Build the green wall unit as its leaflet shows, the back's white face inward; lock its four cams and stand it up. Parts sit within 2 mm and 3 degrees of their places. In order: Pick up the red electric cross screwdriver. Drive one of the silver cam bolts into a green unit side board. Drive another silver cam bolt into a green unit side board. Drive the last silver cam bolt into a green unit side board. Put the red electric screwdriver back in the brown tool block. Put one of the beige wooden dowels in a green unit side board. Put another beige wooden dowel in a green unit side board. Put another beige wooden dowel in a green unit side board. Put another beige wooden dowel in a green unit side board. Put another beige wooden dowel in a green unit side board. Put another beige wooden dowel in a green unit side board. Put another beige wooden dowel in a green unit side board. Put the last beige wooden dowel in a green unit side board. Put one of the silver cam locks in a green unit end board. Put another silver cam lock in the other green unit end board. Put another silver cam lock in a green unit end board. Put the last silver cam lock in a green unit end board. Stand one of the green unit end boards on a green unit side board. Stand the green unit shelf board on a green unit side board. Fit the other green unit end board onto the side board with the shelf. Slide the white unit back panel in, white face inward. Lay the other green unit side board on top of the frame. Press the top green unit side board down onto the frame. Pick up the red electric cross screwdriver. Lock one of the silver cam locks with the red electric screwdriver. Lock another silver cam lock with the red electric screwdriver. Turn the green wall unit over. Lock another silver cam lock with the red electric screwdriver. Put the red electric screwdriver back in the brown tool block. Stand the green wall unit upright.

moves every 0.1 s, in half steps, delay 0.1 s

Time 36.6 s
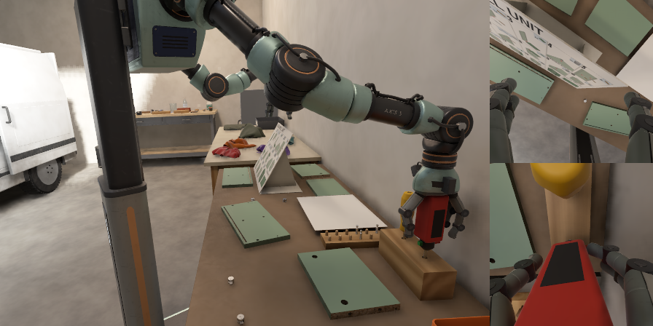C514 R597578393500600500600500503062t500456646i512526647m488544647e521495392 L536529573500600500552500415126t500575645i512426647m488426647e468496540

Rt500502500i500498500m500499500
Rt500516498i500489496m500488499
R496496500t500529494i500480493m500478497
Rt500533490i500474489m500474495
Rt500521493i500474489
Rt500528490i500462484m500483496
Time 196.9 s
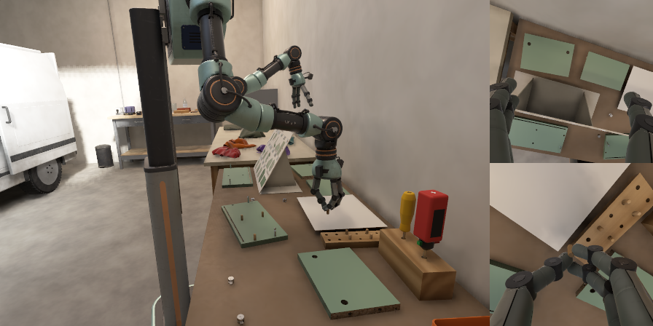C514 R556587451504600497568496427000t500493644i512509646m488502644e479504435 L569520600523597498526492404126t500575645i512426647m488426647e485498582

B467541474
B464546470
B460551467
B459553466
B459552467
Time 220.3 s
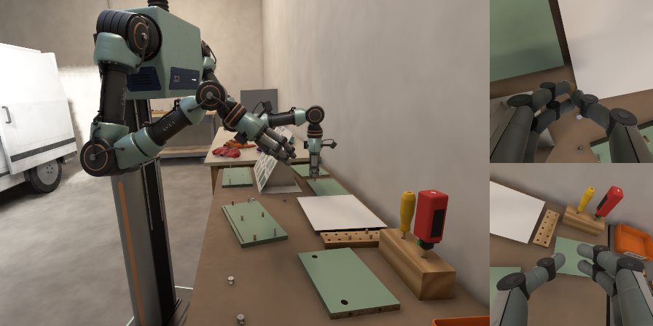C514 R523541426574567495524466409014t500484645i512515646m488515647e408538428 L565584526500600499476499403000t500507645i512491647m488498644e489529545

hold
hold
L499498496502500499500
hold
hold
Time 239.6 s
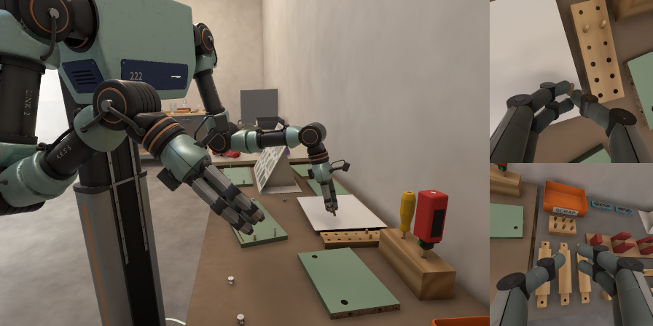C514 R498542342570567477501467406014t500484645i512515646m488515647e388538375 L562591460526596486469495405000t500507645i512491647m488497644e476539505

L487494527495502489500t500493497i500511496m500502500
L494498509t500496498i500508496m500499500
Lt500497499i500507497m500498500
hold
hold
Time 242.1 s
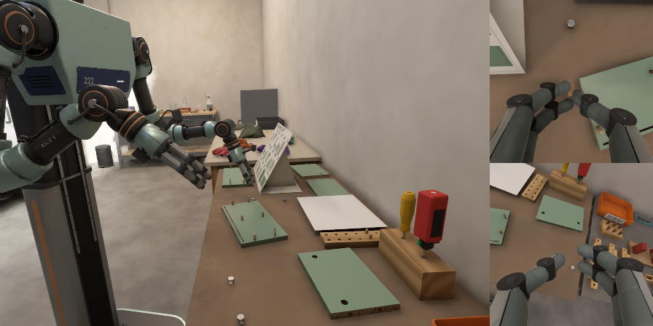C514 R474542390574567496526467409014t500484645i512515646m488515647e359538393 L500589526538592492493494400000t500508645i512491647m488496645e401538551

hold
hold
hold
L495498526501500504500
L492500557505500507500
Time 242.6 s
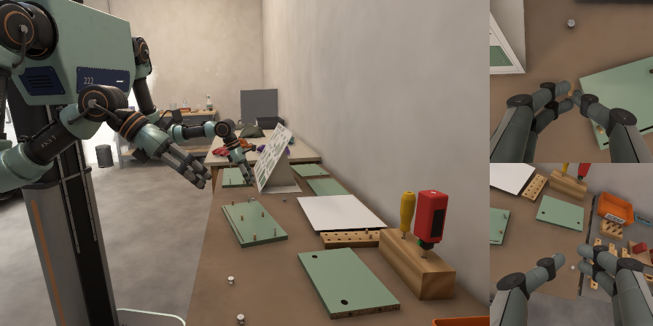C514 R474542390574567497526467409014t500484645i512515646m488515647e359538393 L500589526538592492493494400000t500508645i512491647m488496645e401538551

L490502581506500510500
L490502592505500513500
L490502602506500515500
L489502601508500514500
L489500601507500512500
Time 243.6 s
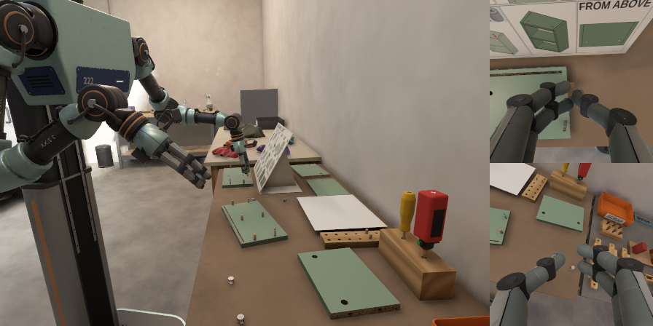C514 R474542390574567496526467409014t500484645i512515646m488515647e359538393 L496591574517599503494504400000t500508645i512491647m488496645e409518584

L486498598506500510500
L484498596506498510500
L484498596506498510500
L484500587505498509500
L488512558504500505500
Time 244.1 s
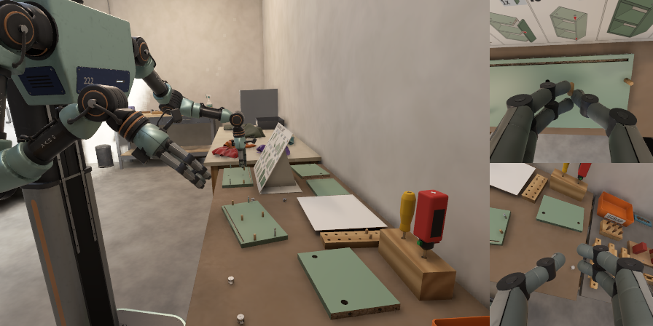C514 R474542390574567496526467409014t500484645i512515646m488515647e359538393 L493591601506600508494508401000t500508645i512491647m488496645e413510590

L492522529
L497516508
L498504501
hold
hold
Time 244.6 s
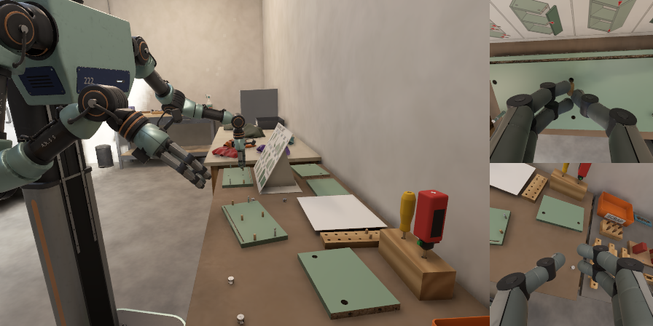C514 R474542390574567496526467409014t500484645i512515646m488515647e359538393 L491595610504599509493510401000t500508645i512491647m488496645e416510589

hold
L496510501502498499500
L497522503
L496524501
L496520501
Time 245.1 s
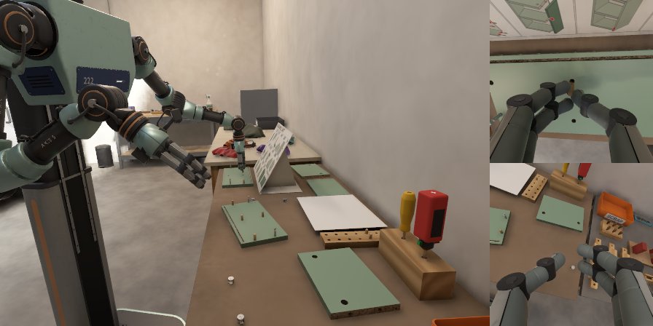C514 R474542390574567496526467409014t500484645i512515646m488515647e359538393 L491598611504599510494510401000t500508645i512491647m488496645e416512587

L498516501
L497512499
hold
L497500499500498500500
Lt500495498i500508497m500501500
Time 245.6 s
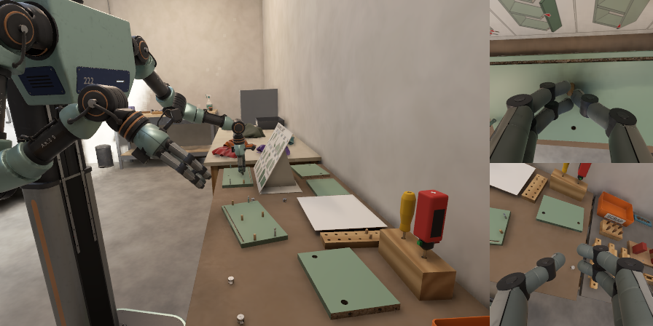C514 R474542390574567496526467409014t500484645i512515646m488515647e359538393 L491602611504599510494511401000t500508645i512491647m488496645e417514585

Lt500494497i500509496
L497500499t500493497i500510496m500502499
Lt500492497i500511496m500503499
Lt500491496i500512495m500504498
hold
Li500513495
L496494500m500503499
L496492500
L496496501t500493497i500512495m500502500
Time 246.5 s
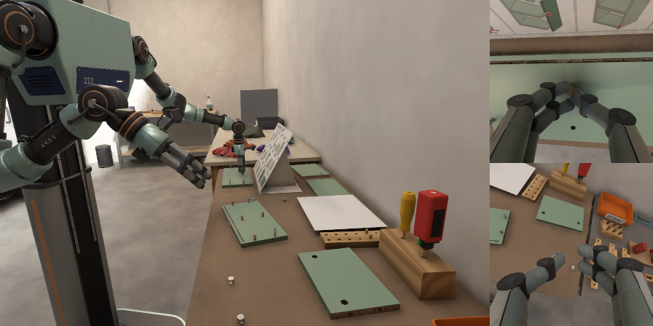C514 R474542390574567496526467409014t500484645i512515646m488515647e359538393 L491602611504599510495510401000t500507645i512491647m488498644e417514585

L498500501t500494497i500510495m500501500
L497502499t500493496i500511495
hold
L497500499t500491496m500502499
Li500512494m500503498
hold
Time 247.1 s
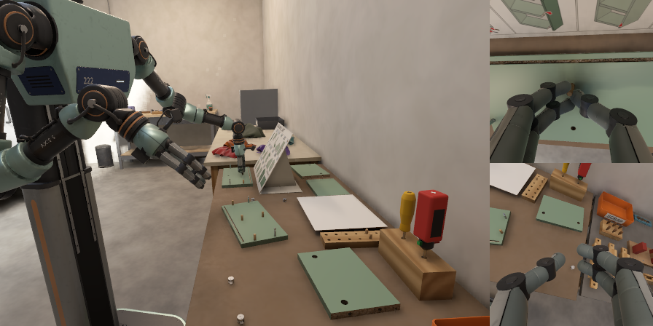C514 R474542390574567496526467409014t500484645i512515646m488515647e359538393 L491602611504599510495510401000t500507645i512492647m488498644e417514585

Lt500491496i500512495
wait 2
L497506499t500488495i500514494m500504498
L497510499t500491496i500511495m500503498
L497508499t500497499i500504499m500501500
Lt500502500i500499500m500499500
Lt500503500i500498500m500498500
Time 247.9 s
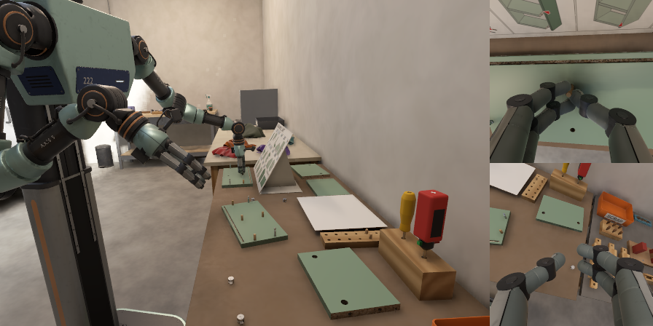C514 R474542390574567496526467409014t500484645i512515646m488515647e359538393 L491603611504599510495511401000t500507645i512491647m488498644e418515584

Lt500504500i500497500m500496500
Lt500505500i500496499m500495500
Lt500506501i500495500m500492502
Li500497500m500492502
Li500499500m500493502
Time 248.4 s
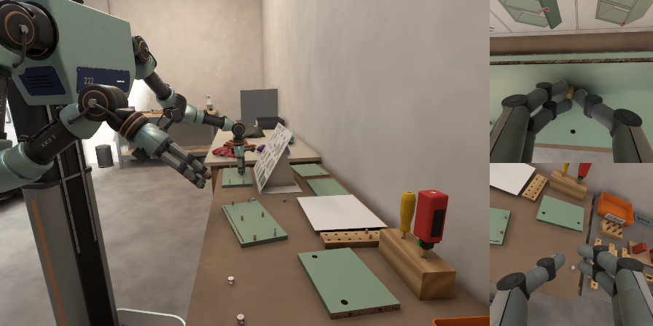C514 R474542390574567496526467409014t500484645i512515646m488515647e359538393 L491604611504599510495510401006t500513645i512486646m488493644e418515584

hold
L500496500m500497501
L497482499
L497468499
L497462499
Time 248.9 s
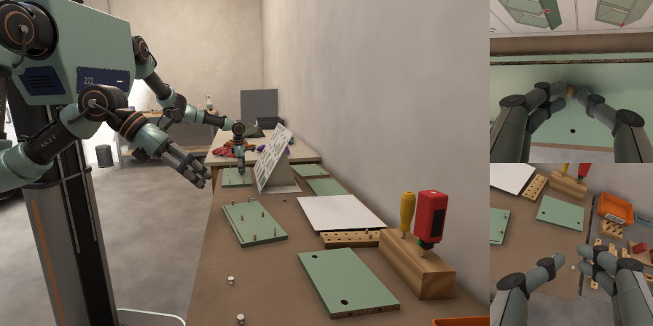C514 R474542390574567496526467409014t500484645i512515646m488515647e359538393 L491603611504599510495510401013t500515646i512485647m488486646e417514585

L498468501
L502482512494500502500
L507494519487500505500
L510498520485500506500
L506500515489500504500
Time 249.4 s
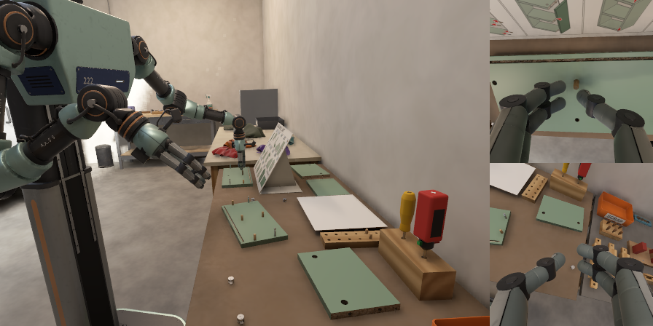C514 R474542390574567496526467409014t500484645i512515646m488515647e359538393 L492597613502600506495506400013t500515646i512485647m488486646e419511587

L503508507494500502500
L498514501
L497518499
L497518499
L497524499
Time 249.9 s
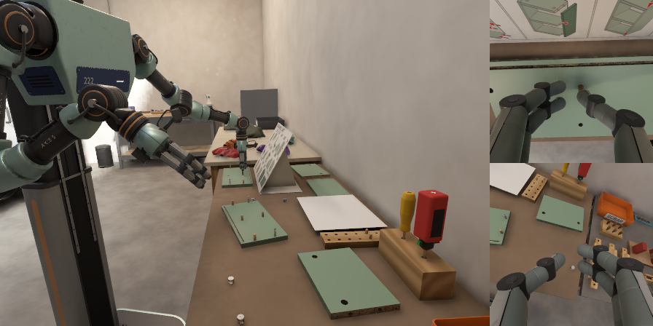C514 R474542390574567496526467409014t500484645i512515646m488515647e359538393 L493599615500600500495500400013t500516646i512485647m488486646e426511583

L496526501
L496524501t500502501
L497520503
Lt500503502
Lt500504502
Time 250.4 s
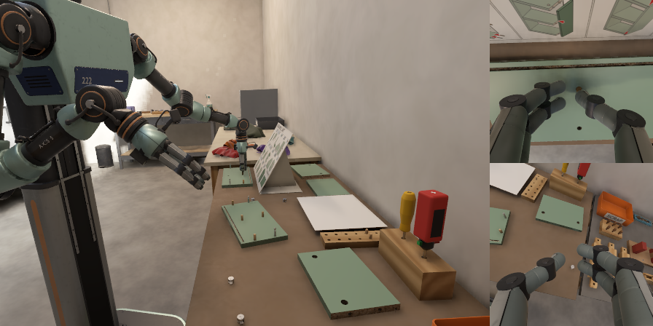C514 R473542389574567497526467409014t500484645i512515646m488515647e359538393 L493601614500600500495500400011t500514644i512485647m488486646e428512582

L497514503t500504503
L497496503
L498474501t500504503
L504464477499500498500t500504502
L510462449t500499500
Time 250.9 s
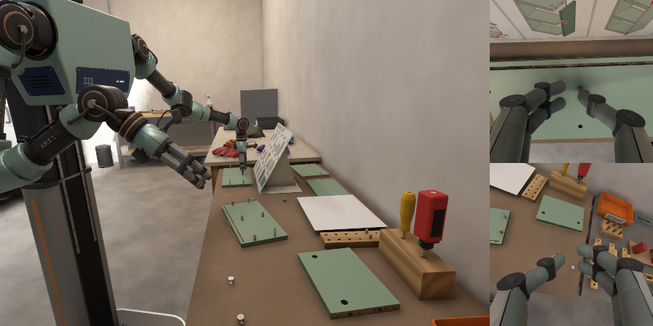C514 R474542390574567496526467409014t500484645i512515646m488515647e360538393 L493599615500600500495500400014t500517646i512485647m488486646e426512583

L515472421500502496500t500498499
L520482407499502492500
L522490401497500493500
L524490401497500493500
L523490399496500491500
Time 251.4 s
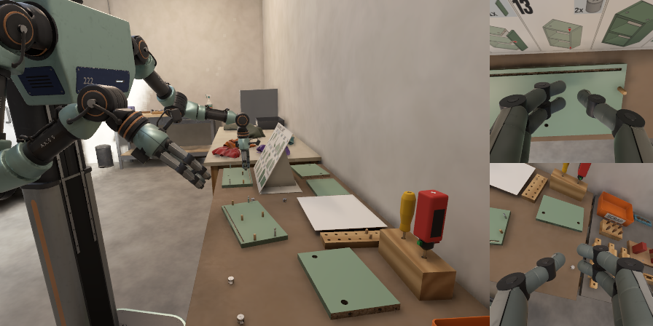C514 R474542390574567496526467409014t500484645i512515646m488515647e359538393 L498593595505600499494500400013t500516646i512485647m488486646e419514584

L519490400498500490500
L518490401498500488500
L519490398498500488500
L518490401498500488500
L518490403498500488500
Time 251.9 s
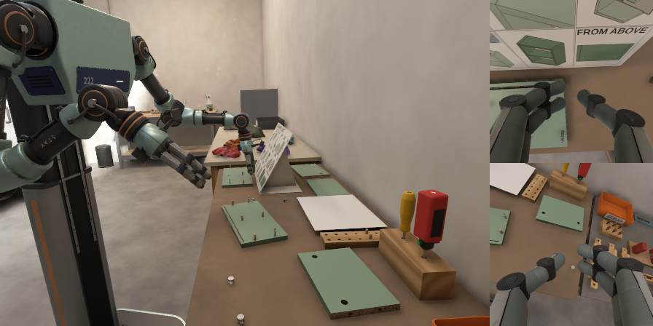C514 R474542390574567496526467409014t500484645i512515646m488515647e359538393 L503591568514599497494498400013t500516646i512485647m488486646e416523576

L519490398497498486500
L517490399497498486500
L515490400497498486500
L515490406498500488500
L512490425498500490500
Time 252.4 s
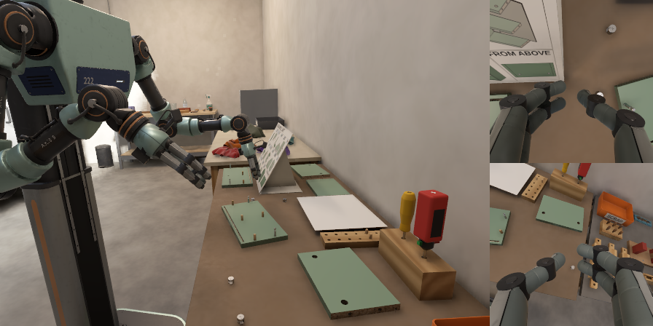C514 R474542390574567496526467409014t500484645i512515646m488515647e359538393 L508589542526597495495496400013t500516646i512485647m488486646e415533559

L508494448497500493500
L504496471
L499498492499500498500
hold
hold
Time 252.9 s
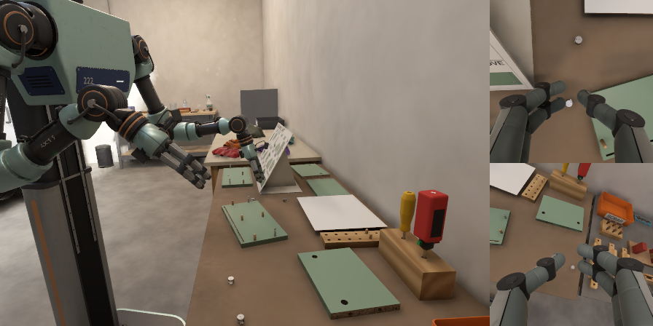C514 R474542390574567496526467409014t500484645i512515646m488515647e359538393 L511588529531595494495495400013t500516646i512485647m488486646e415537549

hold
B506502497
B516506491
B527511485
B538515479
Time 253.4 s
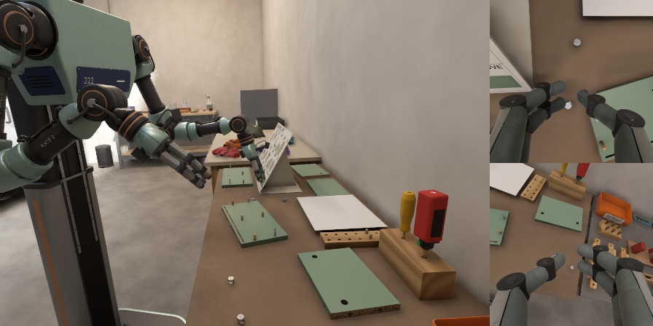C514 R474541389574567496525467409014t500484645i512515646m488515647e362538393 L513587528531595493494495400013t500516646i512485647m488486646e418537549

B547519474
B554521470
B559523467
B562523466
B563523465
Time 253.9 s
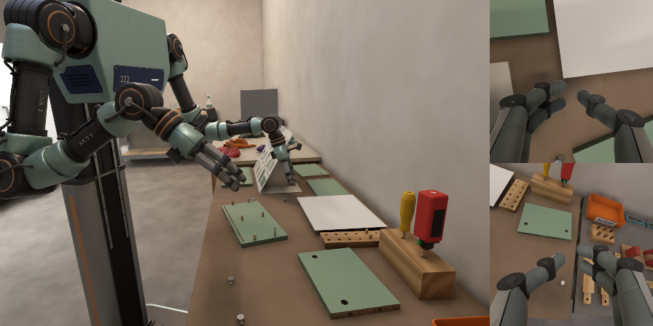C514 R494542383573567488516467407014t500484645i512515646m488515647e381538398 L546588518530595490484495401013t500516646i512485647m488486646e452537548

B560522466
B555521469
B547519473
B541516477
B530512483
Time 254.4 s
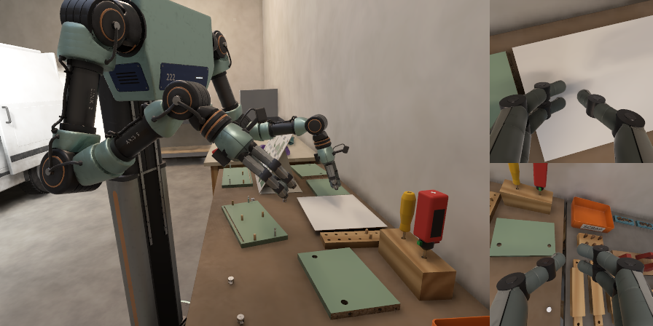C514 R515542373571567480505467406014t500484645i512515646m488515647e404538401 L583588500529595487472495404013t500516646i512485647m488486646e493537542

B519507489
B508503495
hold
hold
hold
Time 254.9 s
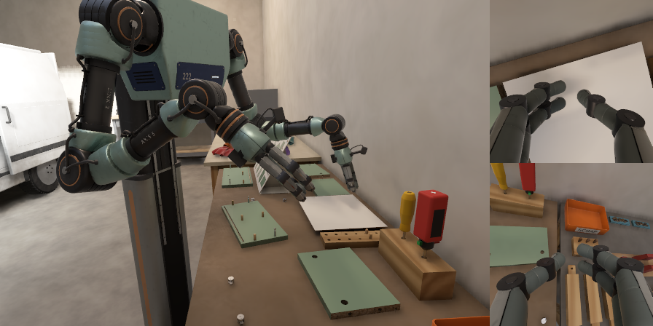C514 R521542369570567477501467406014t500484645i512515646m488515647e410538402 L593588494528595486469495405013t500516646i512485647m488486646e505537539

hold
hold
hold
hold
hold
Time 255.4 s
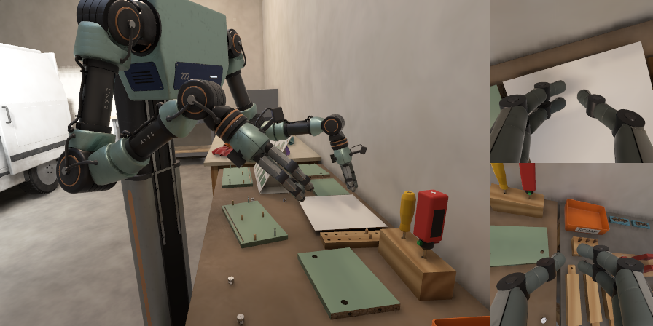C514 R521542369570567477501467406014t500484645i512515646m488515647e411538402 L593588494528595486469495405013t500516646i512485647m488486646e505537538

hold
hold
L497502475501500504500
L493504446504500509500
L491506420507500512500
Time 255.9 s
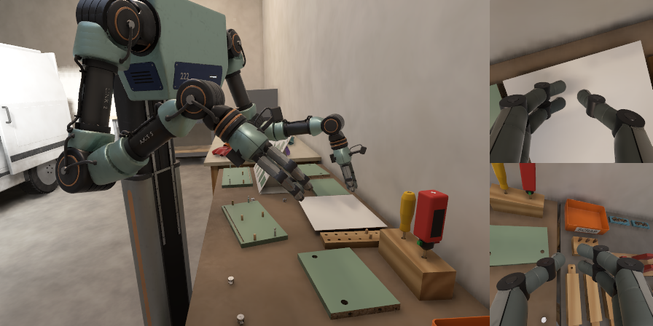C514 R520542369570567477501467406014t500484645i512515646m488515647e411538402 L592588493527595486469495405013t500516646i512485647m488486646e505537536

L488506405507500517500
L486506399507500517500
L485506402507500517500
L485506405507500517500
L485506402509502516500
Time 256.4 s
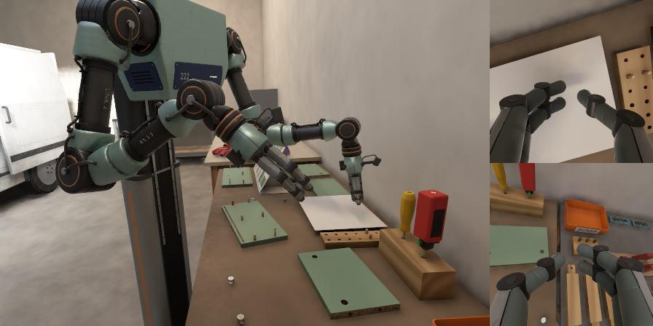C514 R520542369570567477501467406014t500484645i512515646m488515647e411538402 L588591469513599493470497405013t500516646i512485647m488486646e510536509

L484506403509502516500
L485506412507500512500
L489514441506500508500
L493524470
L497518492
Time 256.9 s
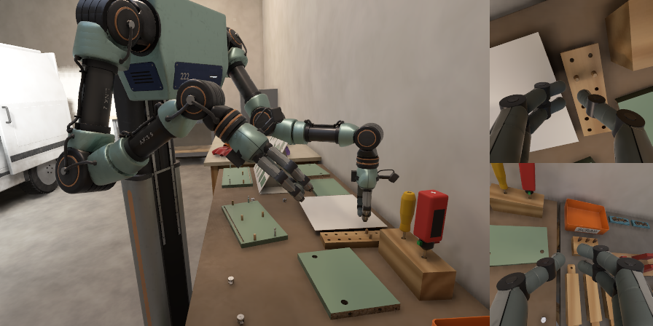C514 R520542369570567477501467406014t500484645i512515646m488515647e411538402 L584594446501600500469500405013t500516646i512485647m488486646e518525489

hold
hold
hold
hold
L500510503
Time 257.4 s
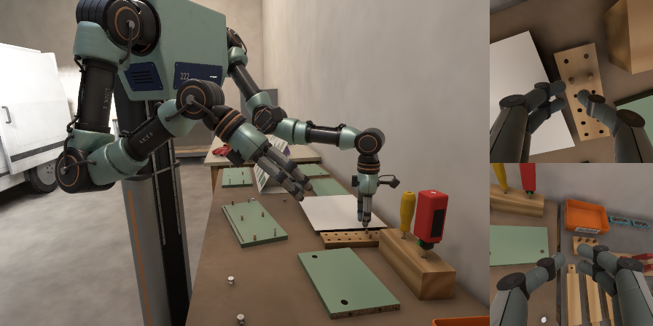C514 R520542369570567477501467406014t500484645i512515646m488515647e411538402 L584596444500600500469501405013t500516646i512485647m488486646e518524488

L500522503498500501500
L500526503
L500524503
L500520503
L498516501
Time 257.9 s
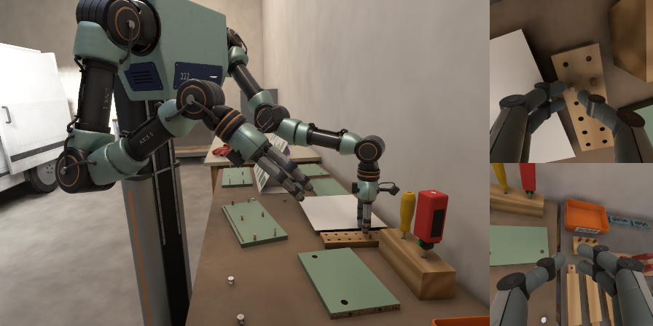C514 R520542369570567477501467406014t500484645i512515646m488515647e411538402 L584602445500600500469500405013t500516646i512485647m488486646e520523488

L498508501
hold
Lt500496500i500504500m500504500
Lt500495500i500505500
Lm500505500
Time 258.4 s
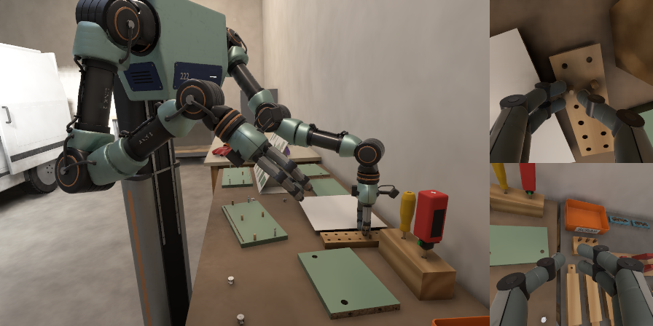C514 R520542369570567477501467406014t500484645i512515646m488515647e411538402 L584604444500600500469500405011t500514646i512487647m488487646e521523488

Lt500495500i500505500m500505500
Lt500495500i500505500m500505500
Lt500495500i500505500m500505500
L498502504t500498499i500502499m500501500
Lt500494497i500505497m500503498
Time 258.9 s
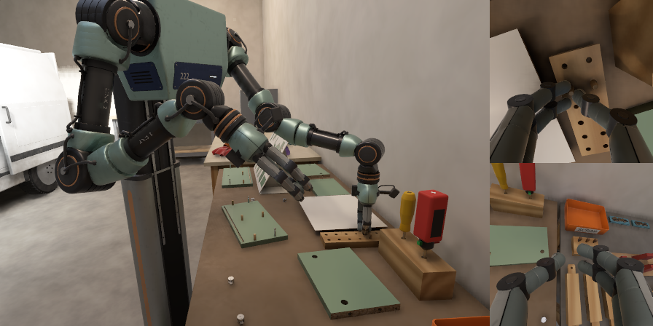C514 R520542369571567477501467406014t500484645i512515646m488515647e411538402 L584603444500600500469500405000t500509646i512491647m488494647e521523488

Lt500490495i500508496m500505497
Lt500489494i500510495m500506496
Lt500490495m500505498
Li500510496
L497498502
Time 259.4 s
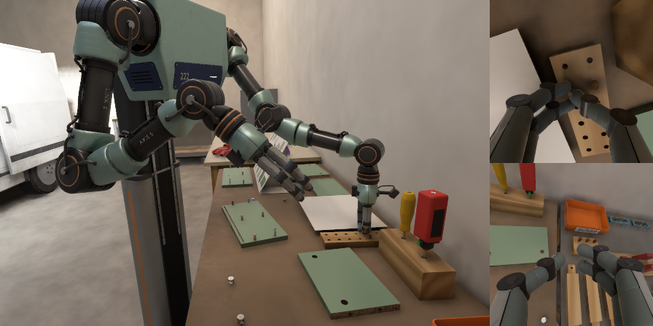C514 R520542369570567477501467406014t500484645i512515646m488515647e411538402 L584604444500600500469500405000t500507644i512491646m488498644e521523488

L497492502
L498484501
L498486501
hold
hold
